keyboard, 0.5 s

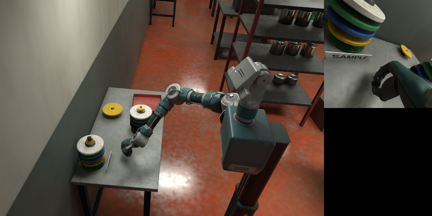R -139 1210 1028, 0 100 0, -71 0 70, 15, tips 14 30 124, 24 60 125, 6 61 125, -10 43 56, -22 42 51. Base. Camera 1246, 4 63 78, 100 -6 0

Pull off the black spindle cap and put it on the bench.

> f22 x15
